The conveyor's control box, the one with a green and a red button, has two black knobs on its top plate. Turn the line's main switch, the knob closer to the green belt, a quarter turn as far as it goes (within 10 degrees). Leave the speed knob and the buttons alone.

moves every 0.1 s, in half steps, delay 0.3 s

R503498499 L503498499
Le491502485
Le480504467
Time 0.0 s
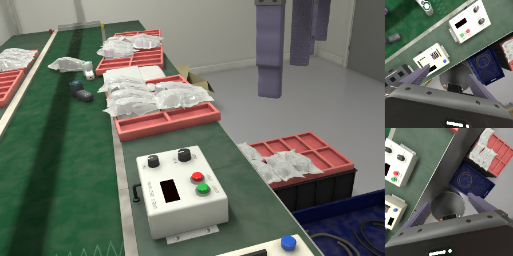C527 R561549431500600500551500586110e643464422 L526538352500600500551500586110e598460309

Le474506460
Le474508464
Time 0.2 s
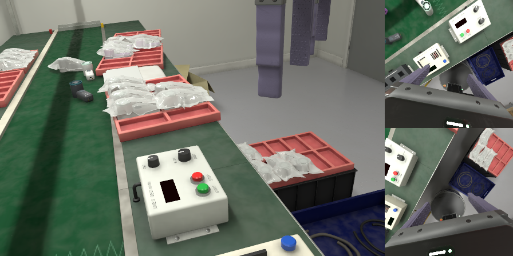C527 R561549431500600500551500586110e643464422 L526537352500600500551500586110e597460308

Le480508471
Le483506479
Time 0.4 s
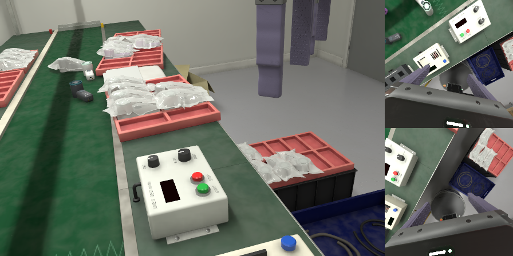C527 R561549431500600500551500586110e643464422 L526537352500600500551500586110e595461303

Le486506483
hold
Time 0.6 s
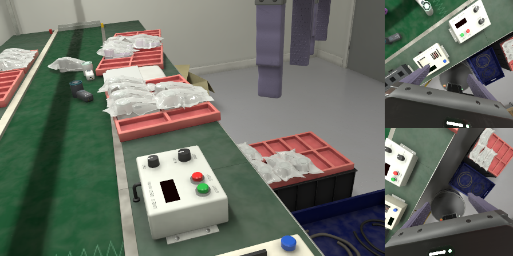C527 R561549431500600500551500586110e643464422 L526537352500600500551500586110e592462300

Le490504489
hold
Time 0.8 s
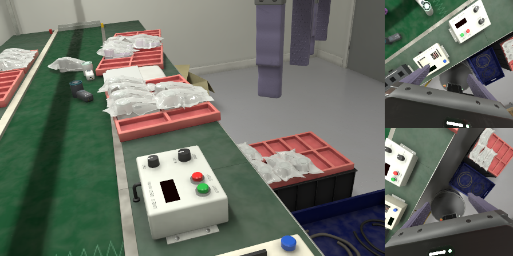C527 R561549431500600500551500586110e643464422 L526537352500600500551500586110e591462298

Le493504492
hold
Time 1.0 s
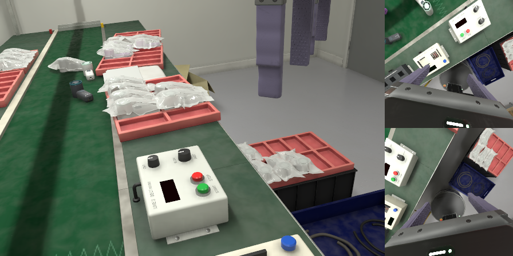C527 R561549431500600500551500586110e643464422 L526537352500600500551500586110e590463297

Le493502492
hold
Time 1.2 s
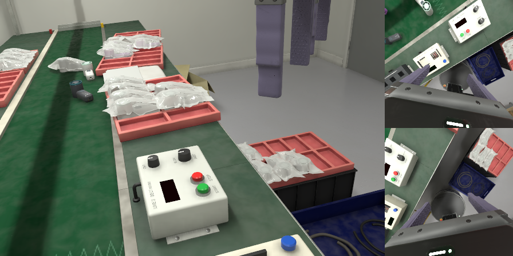C527 R561549431500600500551500586110e643464422 L526537352500600500551500586110e589463296

hold
Le494504493
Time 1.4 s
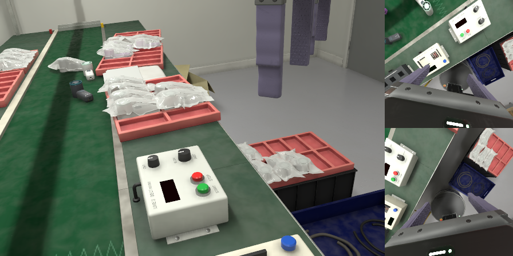C527 R561549431500600500551500586110e643464422 L526537352500600500551500586110e588463295

hold
L498502505500500500460
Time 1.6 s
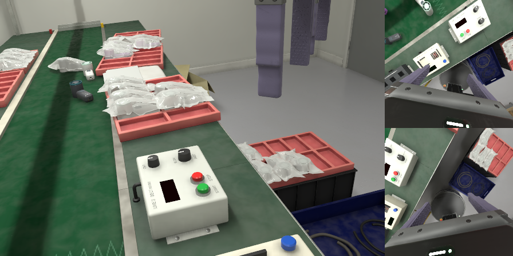C527 R561549431500600500551500586110e643464422 L526538352500600500551500586110e588463295

L484512517501494503460
L468522536500488504460
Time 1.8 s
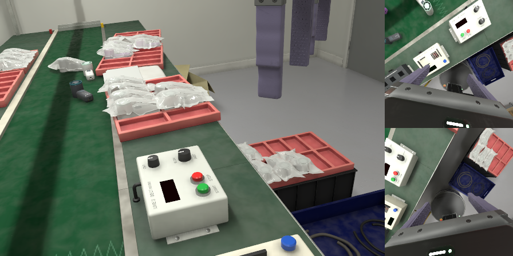C527 R561549431500600500551500586110e643464422 L526538352500600500551500586110e588464294

L451534555501482507500
L440542565502480510460
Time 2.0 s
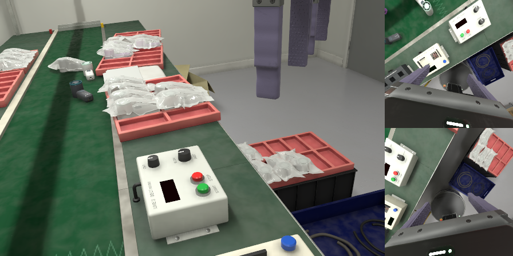C527 R561549431500600500551500586110e643464422 L523539355499600500548500588110e585464295

L437544566502478510460e441516554
L437546566502478510460
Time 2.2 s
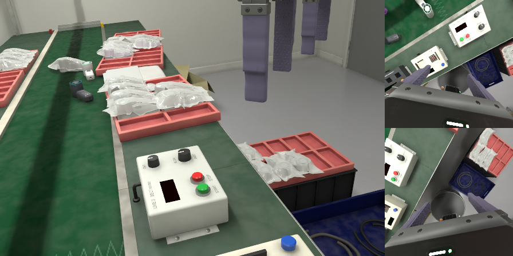C527 R561549431500600500551500586110e643464422 L519543359498600500543501590097e579465299

L439546567502480510463
L440548565502478510500
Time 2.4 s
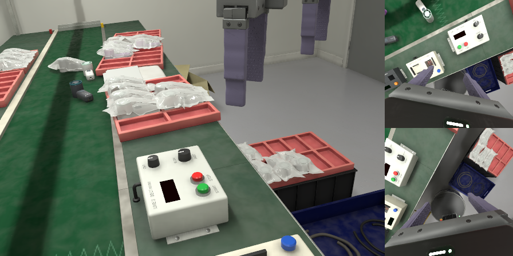C527 R561549431500600500551500586110e643464422 L512548367495600500535502594079e572467305

L440550565504478511500
L440552565504478511500
